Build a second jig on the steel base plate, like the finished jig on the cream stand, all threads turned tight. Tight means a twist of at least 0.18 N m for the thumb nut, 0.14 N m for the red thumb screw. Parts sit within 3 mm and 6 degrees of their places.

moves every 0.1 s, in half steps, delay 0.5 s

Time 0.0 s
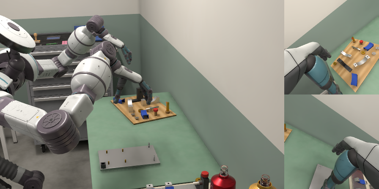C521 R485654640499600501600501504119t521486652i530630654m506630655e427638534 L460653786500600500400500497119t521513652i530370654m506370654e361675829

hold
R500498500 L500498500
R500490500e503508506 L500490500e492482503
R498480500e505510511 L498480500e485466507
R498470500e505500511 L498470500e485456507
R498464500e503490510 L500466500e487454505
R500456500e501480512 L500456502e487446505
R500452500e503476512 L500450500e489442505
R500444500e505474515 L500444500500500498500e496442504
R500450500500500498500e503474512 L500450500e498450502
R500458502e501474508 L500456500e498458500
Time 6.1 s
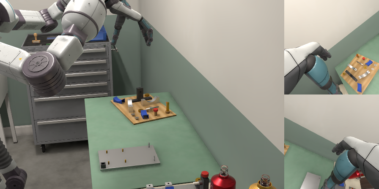C521 R486586635499600501600501504119t521486652i530630654m506630655e419591543 L460586781500600500400500497119t521514652i530370654m506370654e352599823

hold
hold
L503508494i501503501m500501500
L505522490t500496501i501507501m500504500
L510540485t500493501i500510501m500508500
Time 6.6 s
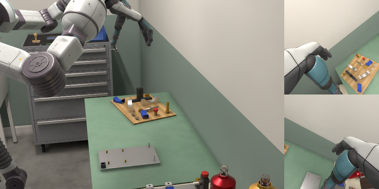C521 R486586635499600501600501504119t521486652i530630654m506630655e419591543 L460586781500600500400500497119t521514652i533371654m509370654e352599823

L514554481t500490501i500510500m500510500
L516572478500498500500t500490500i500510499m500511500
L517582474t500490500i500510500m500511500
L519590472500498500500t500490500i500510500m500511500
L519592470t500489500i500510500m500510500
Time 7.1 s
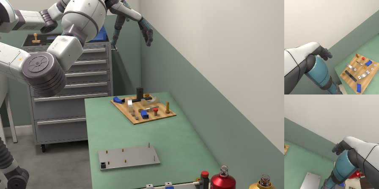C521 R486586635499600501600501504119t521486652i530630654m506630655e419591543 L462590779500600500400500497113t522510653i534378655m509374654e352600822

L519596470500498500500t500489500i500511500m500510500
L519598472t500489500i500511500m500511500
L519598474500498498500t500489500i500511500m500511500
L519598474t500490500i500511500m500511500
L517598474500498500500t500491500i500505500m500511500
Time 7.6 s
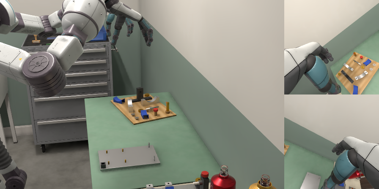C521 R486586635499600501600501504119t521486652i530630654m506630655e419591543 L466613772500600500400500495080t522494653i533394655m509391654e350609820

L517598474t500492500i500504500m500505500
L517598474500498498500t500498500m500504500
L515598475500498498500t500497500
L512598479i500502500m500502500
L512600479500498500500t500490498i500506499m500505498
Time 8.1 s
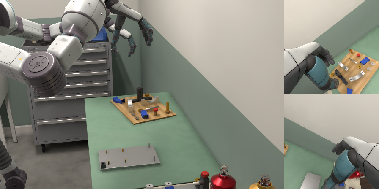C521 R486586635499600501600501504119t521486652i530630654m506630655e419591543 L472640764500600500400500493048t522478653i533411655m509408655e350622816

L512600481t500499500i500499500m501500500
L510598483i500498500m500499500
L509590487502498498500e494532479
L505582490
L503566494500498498500
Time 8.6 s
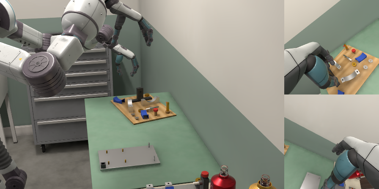C521 R486586635499600501600501504119t521486652i530630654m506630655e419591543 L476667758500600500400500492037t522471653i533414654m509413654e349634809

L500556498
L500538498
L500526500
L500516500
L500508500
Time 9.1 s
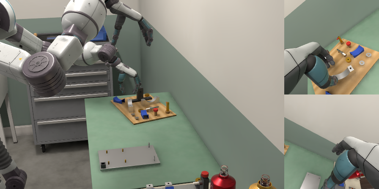C521 R486586635499600501600501504119t521486652i530630654m506630655e419591543 L478691755500600500401500490039t521472653i534412654m509413654e348643803

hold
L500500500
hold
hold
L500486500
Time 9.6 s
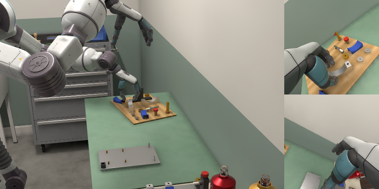C521 R486586635499600501600501504119t521486652i530630654m506630655e419591543 L478698754500600500401500490039t521472653i534412654m509413654e347646801

L500470500
L504454496
L507454491
L516478480502498502500
L523510470
L519532476502500500500
L509534487
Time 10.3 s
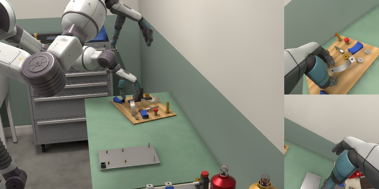C521 R486586635499600501600501504119t521486652i530630654m506630655e419591543 L478693754500600500401500490039t521472653i534412654m509413654e348644802

L503528494
L500520500
L500512502
L500508500
hold
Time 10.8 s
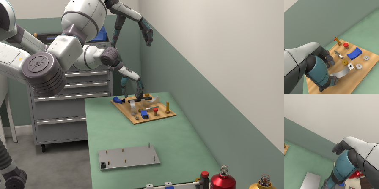C521 R486586635499600501600501504119t521486652i530630654m506630655e419591543 L482692749500600501401500489039t521472653i534412654m509413654e353647798

hold
hold
hold
L500514500
L502528500
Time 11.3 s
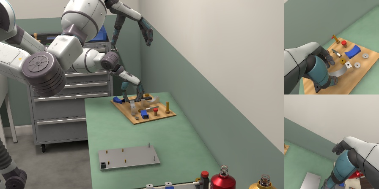C521 R486586635499600501600501504119t521486652i530630654m506630655e419591543 L483697749500600501401500489039t521472653i534412654m509413654e353649796

L502540500
L502542502
L500538500
L498526500
L498512500
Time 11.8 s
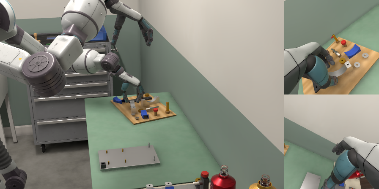C521 R486586635499600501600501504119t521486652i530630654m506630655e419591543 L483700749500600501401500489039t521472653i534412654m509413654e352650795

L500504500e500498502
Le502496504
hold
Lt500498500i500501500m500501500
Lt500495500i500504500m500504500
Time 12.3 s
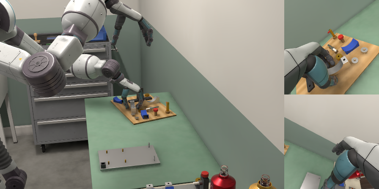C521 R486586635499600501600501504119t521486652i530630654m506630655e419591543 L483708749500600501401500489039t521472653i534412654m509413654e351653793

Lt500495500
Lt500495500i500504500m500504500
Lt500496500i500504500m500504500
Lt500496500i500504500m500504500
Lt500496500i500504500m500504500
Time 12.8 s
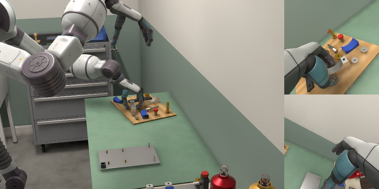C521 R486586635499600501600501504119t521486652i530630654m506630655e419591543 L483708749500600501401500489036t522470653i534414654m509414654e351652794

Lt500496500i500505500m500504500
Lt500499500i500505500m500504500
Lt500497499i500501500m500501500
Lt501488497i499504498m500504498
Lt501480494i499507497m500507497
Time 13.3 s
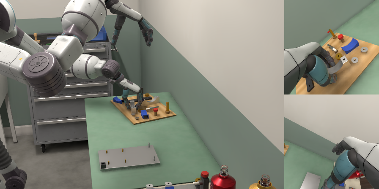C521 R486586635499600501600501504119t521486652i530630654m506630655e419591543 L483708749500600501401500489023t522463653i534420654m509420654e351652794

Lt502479493i499509497m500508496
Lt502479493i499510497m499509496
Lt502480494
Lm499510496
hold
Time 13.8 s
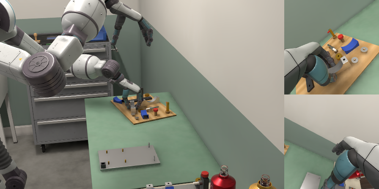C521 R486586635499600501600501504119t521486652i530630654m506630655e419591543 L483708749500600501401500489020t522462653i533422654m509422654e351652794

L500496498
L500482498
L500464498
L501448494500498500500
L499438488500498500500
L498426476
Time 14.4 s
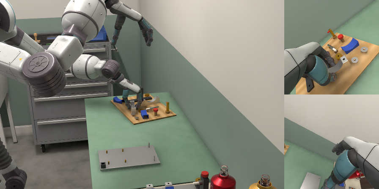C521 R486586635499600501600501504119t521486652i530630654m506630655e419591543 L483708749500600501401500489018t522461653i534422654m509422654e351652794

L498418464
L497418447500498500500
L497424433e540496482
L496432421e547500473
L497442415e550506463
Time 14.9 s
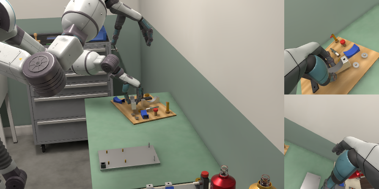C521 R486586635499600501600501504119t521486652i530630654m506630655e419591543 L483696747500600502401501488018t522461653i534422654m509422654e354649795

L494456407500498502500e551514453
L494462403e552516447
L494470399e550518441
L495478397e549518437
L495486397500498500500e547518433
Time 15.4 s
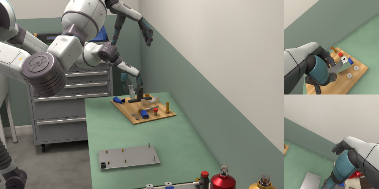C521 R486586635499600501600501504119t521486652i530630654m506630655e419591543 L482676730501600502401501487018t522461653i534422654m509422654e364649789

L495490397e545518430
L495494397e542518428
L493500397e538516426
L493506397e534516425
L493510397498498500500e530514423
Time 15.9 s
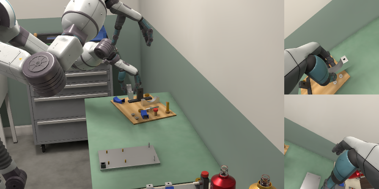C521 R486586635499600501600501504119t521486652i530630654m506630655e419591543 L480668706500600501401501486018t522461653i534422654m509422654e375653777

L493514397e526514422
L495516397e522512422
L492526399e518512421
L492530401500498500500e514512423
L494534405e510512425
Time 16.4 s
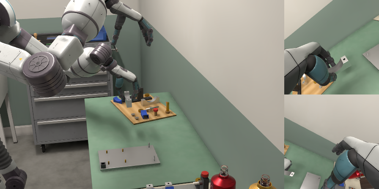C521 R486586635499600501600501504119t521486652i530630654m506630655e419591543 L478668675500600501401500485018t522461653i534422654m509422654e388659752

L494538407e503510428
L493548411e499512432
L495554417e494512437
L493560431498498500500e489514447
L496558445e488512459
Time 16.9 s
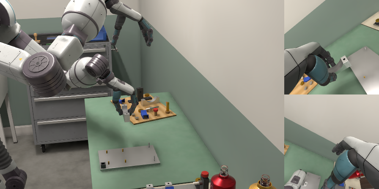C521 R486586635499600501600501504119t521486652i530630654m506630655e419591543 L477675647500600501401500483018t522461653i534422654m509422654e393662731

L498556464e487512474
L498552480e487512487
L499536492e488508497
L498524498e492506501
L498514500
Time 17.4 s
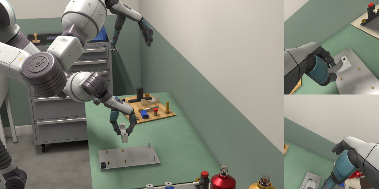C521 R486586635499600501600501504119t521486652i530630654m506630655e419591543 L475689624499600501402500482018t522461653i534422654m509422654e391665714

L500512502
hold
hold
hold
hold
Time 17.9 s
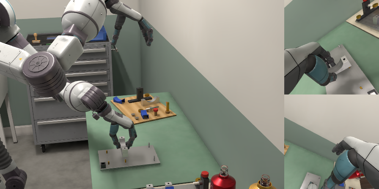C521 R486586635499600501600501504119t521486652i530630654m506630655e419591543 L475700620500600501402500482018t522461653i534422654m509422654e389667713

L500502502
L500508504498500498500
L502510504
L502510504498500500500
L502508502498500500500
L500510502
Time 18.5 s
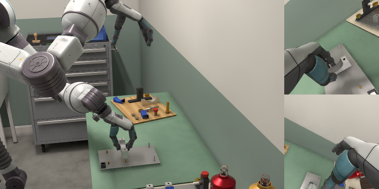C521 R486586635499600501600501504119t521486652i530630654m506630655e419591543 L475701620500600501402500482018t522461653i534422654m509422654e389667713

L498510500
L498510500
L500510500
L500510500
L500510500498500500500
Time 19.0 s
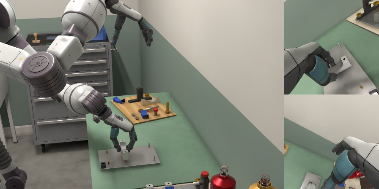C521 R486586635499600501600501504119t521486652i530630654m506630655e419591543 L476704621501600499402500482018t522461653i534422654m509422654e387668714

L500510500
hold
L500500500
hold
hold
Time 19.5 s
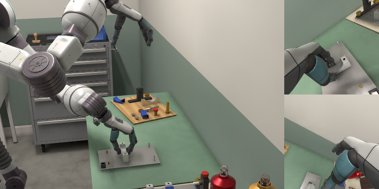C521 R486586635499600501600501504119t521486652i530630654m506630655e419591543 L475707621500600499402500482018t522461653i534422654m509422654e386669714

L500502500t501490498i499505499m500505499
Lt500501500i500501500m500501500
Li500499500m500499500
hold
Lt500500499i500499500m500499500
L500500500t500501500i500499500m500499500
Lt500505500i500495500m500495500
Lt500508500i500493500m500492500
Lt500506500i500495500m500495500
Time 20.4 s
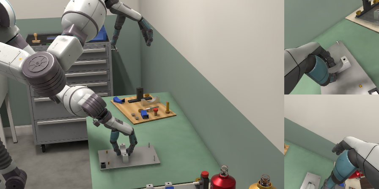C521 R486586635499600501600501504119t521486652i530630654m506630655e419591543 L475708621501600498402500482022t522463653i534421654m509421654e386669714

hold
hold
hold
hold
hold
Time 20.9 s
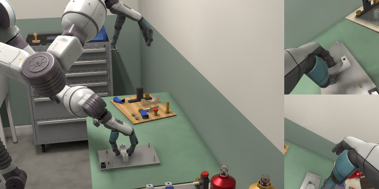C521 R486586635499600501600501504119t521486652i530630654m506630655e419591543 L475708621501600498402500482035t522470653i534414654m509414654e386669714

L500488500t500501500i500498500m500498500
L500472502
L502458502e515488508
L501452506500504500500
L503440514502508500500
L506428523502512500500
L512418537500516500500
R500500500 L513418550500520502500e526470557
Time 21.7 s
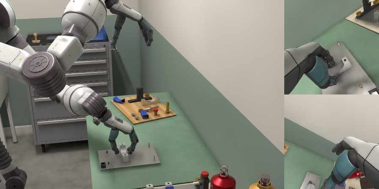C521 R486586635499600501600501504119t521486652i530630654m506630655e419591543 L475705621501600498402500482038t522471653i534413654m509412654e386669714

L515420564500520502500e527466569
L518424574500520500500
L520434582500522502500
L521438587500522502500
L525446591500520500500
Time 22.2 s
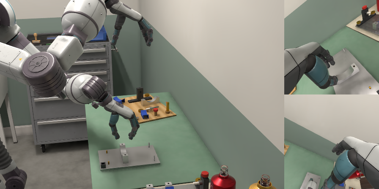C521 R486586635499600501600501504119t521486652i530630654m506630655e419591543 L477685628501600499400501493039t522471653i534412655m509412654e393663724

L524454595500520502500
L524462597500520502500e495464584
L524464599500520500500
L524470601500520500500
L524476601500522502500
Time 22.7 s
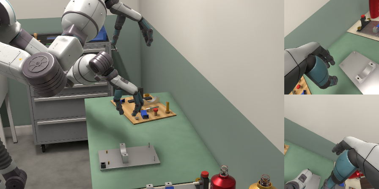C521 R486586635499600501600501504119t521486652i530630654m506630655e419591543 L482666649501600499401501513039t522471653i534412655m509412654e396654745

L525480603500522502500
L525484603500520500500
L525490605500520500500
L525494605500520500500
L525498605500520500500
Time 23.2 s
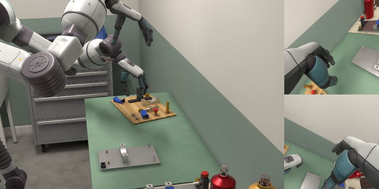C521 R486586635499600501600501504119t521486652i530630654m506630655e419591543 L488657676501600500405501533039t522471653i534412655m509412654e393645767

L525502603500520500500
L525508603502520500500
L525512605502520500500
L524520603500520500500
L524526601500520500500
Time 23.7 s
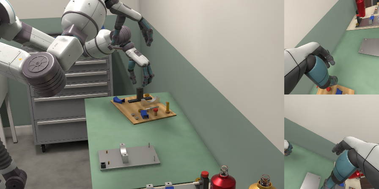C521 R486586635499600501600501504119t521486652i530630654m506630655e419591543 L495653705501600500414501551039t522471653i534412655m509412654e386637783

L524534599502520500500
L524540597502520500500
L521550591502520500500
L519558584500522500500
L518568576502522500500
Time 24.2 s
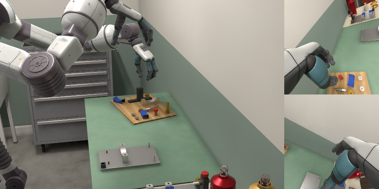C521 R486586635499600501600501504119t521486652i530630654m506630655e419591543 L502657733501600500426500567039t522471653i534412655m509412654e383631791

L515578566502520500500
L511584549502518500500
L508580535502516500500
L506570519502510500500
L503560510504506498500
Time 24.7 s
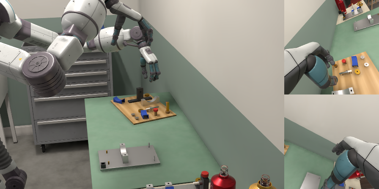C521 R486586635499600501600501504119t521486652i530630654m506630655e419591543 L508670759501600500441500581039t522471653i534412655m509412654e386630790

L500544504
L498528502
L500516500500500500500
L500510500
L500504498
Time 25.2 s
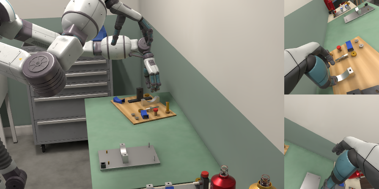C521 R486586635499600501600501504119t521486652i530630654m506630655e419591543 L511691769500600500452500588039t522471653i534412655m509412654e392632782

L500502498
hold
hold
L504512500
L508528501
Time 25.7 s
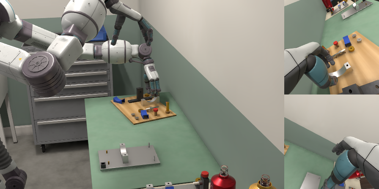C521 R486586635499600501600501504119t521486652i530630654m506630655e419591543 L511697770501600501453499588039t522471653i534412655m509412654e392633781

L506540501498500498500
L502544502
L500538500500500500500e507502491
L500526500
L500512502
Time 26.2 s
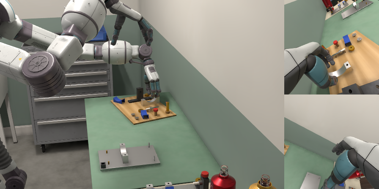C521 R486586635499600501600501504119t521486652i530630654m506630655e419591543 L511699769501600501453499588039t522471653i534412655m509412654e393633780

hold
hold
hold
Lt500499500i500502500m500501500
Lt500496500i500505500m500504500
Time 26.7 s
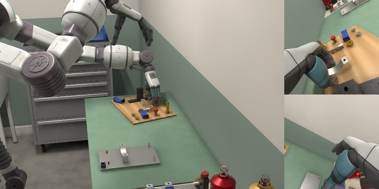C521 R486586635499600501600501504119t521486652i530630654m506630655e419591543 L512708770501600500453500588039t522471653i534412655m509412654e395634777

hold
Lt500496500i500505500m500504500
Lt500497500i500505500m500504500
Lt500497500i500505500m500504500
Lt500497500i500505500m500504500
Lt500497500i500505500m500504500
Lt499497500i499500500m500504500
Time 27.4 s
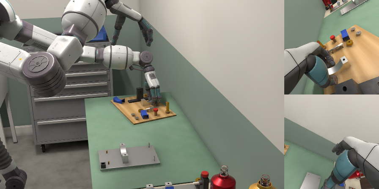C521 R486586635499600501600501504119t521486652i530630654m506630655e419591543 L512708770501600501453500588031t522468653i534417655m509415654e395634776

Lt499502500m500504500
Lt499500500i500502500m501500500
Lt501492498i500506499m500503499
Lt502483495i499510497m500506497
Lt502478493i498511496m499509496
